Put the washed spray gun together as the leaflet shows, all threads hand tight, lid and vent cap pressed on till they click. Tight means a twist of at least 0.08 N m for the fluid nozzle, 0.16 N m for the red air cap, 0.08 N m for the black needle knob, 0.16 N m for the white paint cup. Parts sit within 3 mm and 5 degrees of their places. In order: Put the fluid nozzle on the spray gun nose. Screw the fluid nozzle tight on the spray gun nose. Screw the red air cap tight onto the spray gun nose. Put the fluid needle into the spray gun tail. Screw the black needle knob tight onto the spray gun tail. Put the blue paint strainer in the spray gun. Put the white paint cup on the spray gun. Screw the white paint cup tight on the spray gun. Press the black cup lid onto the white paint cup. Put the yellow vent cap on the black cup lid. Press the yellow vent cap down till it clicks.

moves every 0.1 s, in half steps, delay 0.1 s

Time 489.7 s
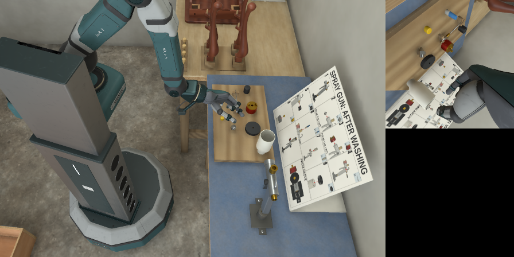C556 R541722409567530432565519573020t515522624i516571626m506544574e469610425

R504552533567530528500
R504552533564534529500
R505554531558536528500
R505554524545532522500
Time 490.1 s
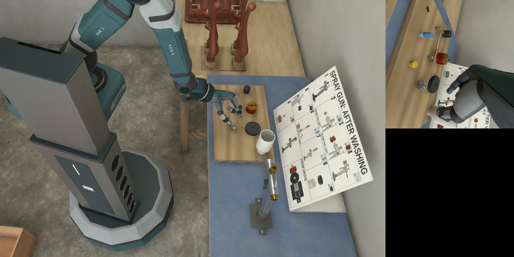C556 R541734416544571445578500562021t515522624i515572625m506544575e469610427

R505548515532524517500t500501500
R503528507515514509500
R501510503505504503500
hold
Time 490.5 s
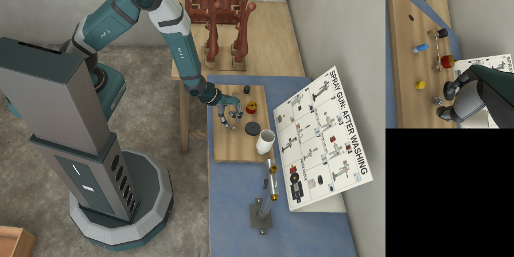C556 R541744420525587458588497547020t515522624i515572625m506544575e474615427

hold
R501512503495494497500
R502524501491490492500
R503528499491492492500
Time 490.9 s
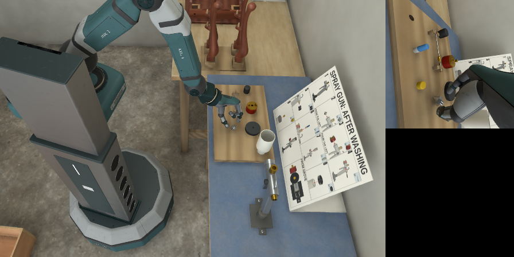C556 R541745420526587458588497548020t515523624i515572625m506544575e474615427

R502526497494496494500
R502516497497498498500
hold
R500500500
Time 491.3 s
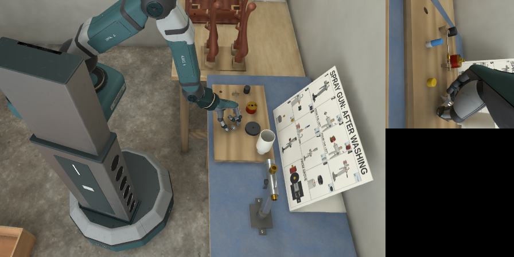C556 R542750419531584455586496551020t515523624i515572625m506544575e479620427

Rt500505500i500497500
hold
Rt500505500i500497500
Rt500504500i500497500
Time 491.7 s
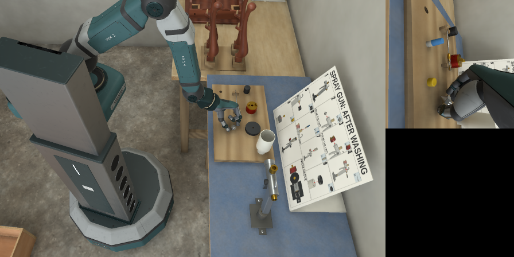C556 R542750419531584455586496552015t515527624i515569625m506543574e479620427

Rt500504500i500497500
Rt500504500i500497500
Rt500504500i500496500
Rt500504500i500496500
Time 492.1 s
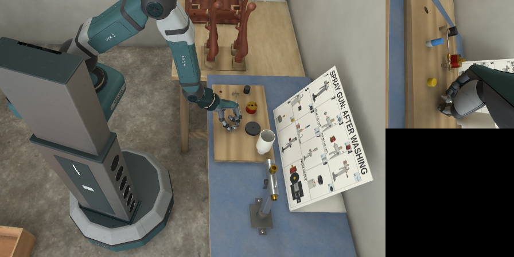C556 R542750419531584455586496552009t515531624i515567625m506543574e479620427

Rt500501499i500499499
Rt501505498i501495498m500500498
Rt501508498i501493498m500500497
Rm500500497
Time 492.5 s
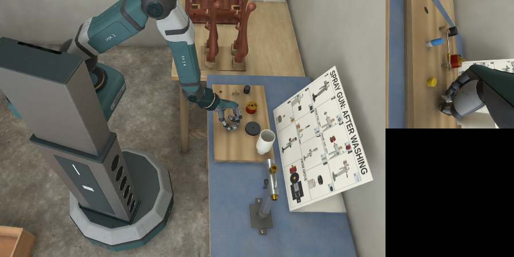C556 R542750419531584455586496552007t515532624i516565625m506544573e479620427

Rm500500497
Ri501493498m500500497
Rm500500497
R500500500498498499500m500500497
R499502502491492495500
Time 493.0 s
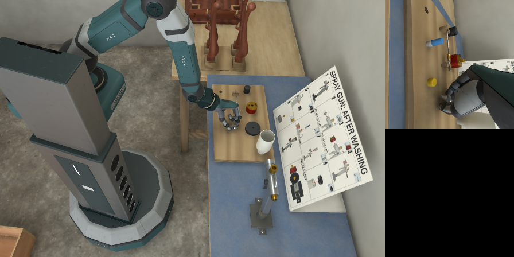C556 R542750419531584455586496552007t515533624i516565625m506544569e479620427

R497502501484486492500m500500497
R496502502480482490500
R496504502477482488500m500500497
R496504502478482487500
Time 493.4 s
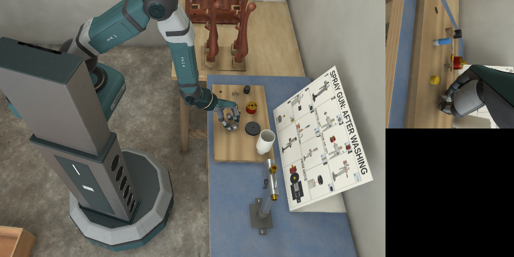C556 R542750419539577450581498559007t515533624i516565625m506544566e480622427

R497504501477484484500
R496506500479486480500m500501499
R496506500479488480500
R496506500480488479500
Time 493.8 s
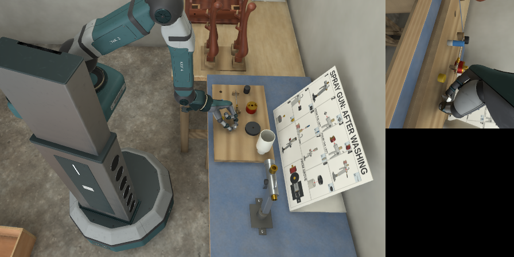C556 R542750419553563443573500568007t515533624i516565625m506544564e484627428

R497504501480490479500
R497496501484492484500
R498486499490496489500
R498486499494498494500
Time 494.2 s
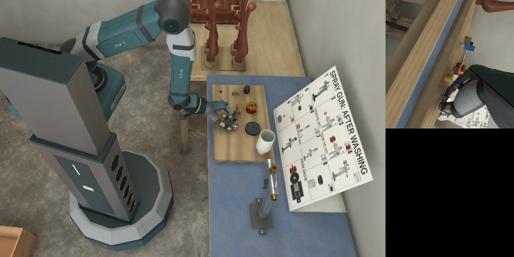C556 R542750419565547440568500573007t515533624i516565625m506545563e488633428

R500494500
hold
hold
R505506496
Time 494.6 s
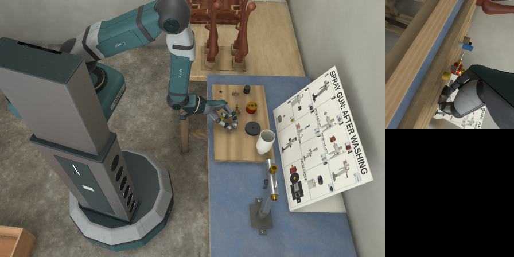C556 R542748419567544440567500574007t515533624i516565625m506545563e488633428

R509514493500502500500
R511514490
R511510490500502500500
R511504490500502500500
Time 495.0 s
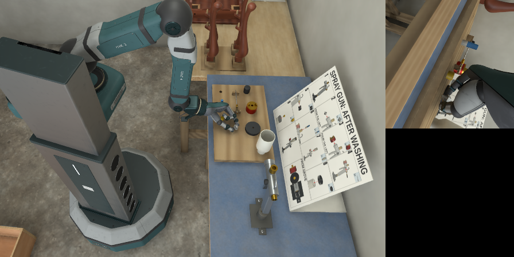C556 R543750418566544439568500574007t515533624i516565625m506545563e489635428

R511500490
R511490490500502500500
R510482492
R506484494
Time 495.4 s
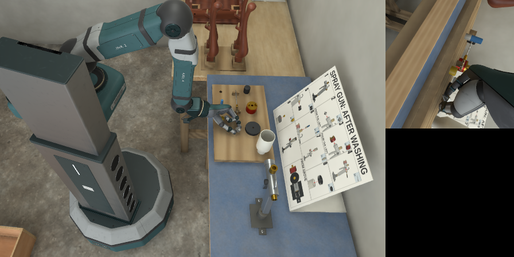C556 R545750416565544438569500573007t515533624i516565625m506545563e489635427

R501494498
hold
hold
R501466491507504504500
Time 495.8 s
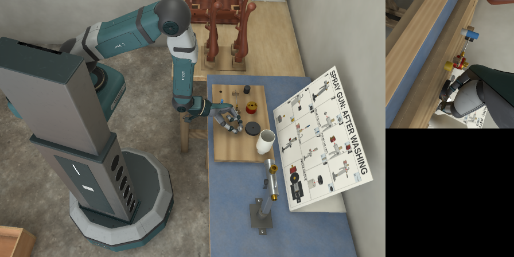C556 R546748415565544438569500572007t515533624i516565625m506545563e488633426

R502432478514510511500
R505410452529524522500
R510406429542536532500
R519408414548546536500
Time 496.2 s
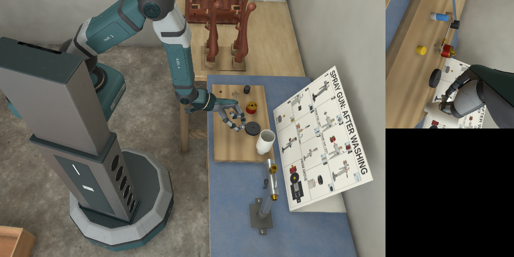C556 R546735409552559439577498563007t515533624i516565625m506545563e478619424

R525416408551552535500
R536426405551556535500
R545434401548558536500
R554444397547558535500
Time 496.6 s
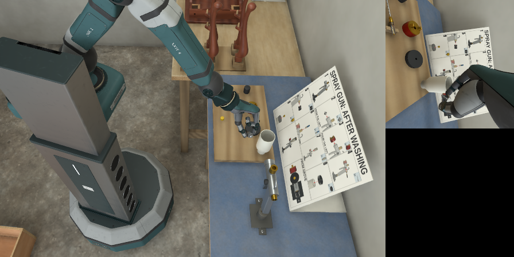C556 R551719390513588454595502530007t515533624i516565625m506545563e461606419

R557454397542558532500
R544470403530546525500
R526482418517532515500
R509490450508518507500
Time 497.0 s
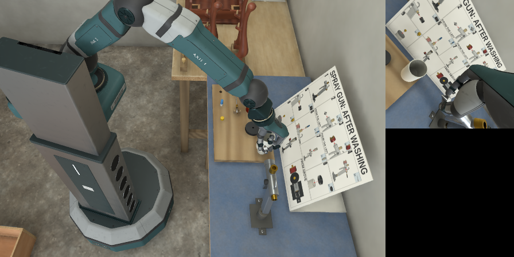C556 R560711371481596481598518496007t515533624i516565625m506545563e468613410

R501496479
hold
hold
R500498500496498495500
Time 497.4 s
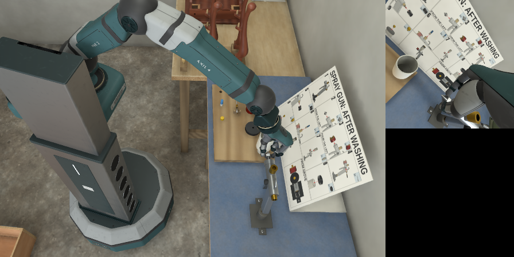C556 R561711367479596484598520491007t515533624i516565625m506545563e470616406

R501498498493496491500
R500498493
R499500486497500501500
R501500482
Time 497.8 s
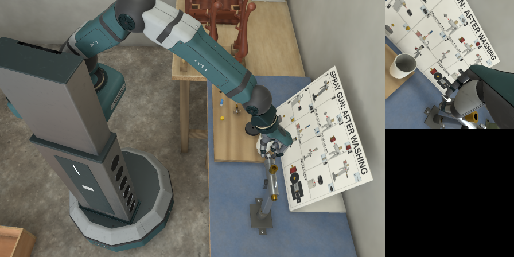C556 R561710366482597481598516492007t515533624i516565625m506545563e469615407

R501500482500500504500
Rt501508497i500495499
hold
hold
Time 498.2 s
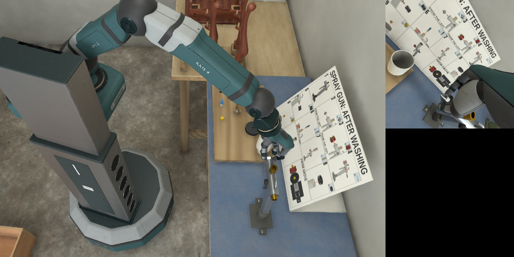C556 R561710363480596481598519492007t517532624i516564625m506545563e470616405

Rt499504499i500497499
R499502497499500497500t500500501i501500500
R500502500492494490500t500498500i501502500
R499504506482488480500t500496500i500504500
R495504509478488466500
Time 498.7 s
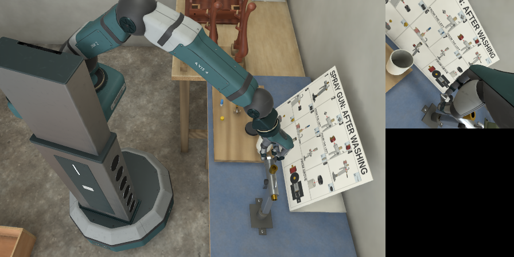C556 R561711363483596478599516494010t517530625i516565625m506545563e469616406

R493502508476494458500i500499500
R491502504479500453500
R491504504483504450500t499497500i499499500m500499504
R491504504483504450500i499501500m500500506
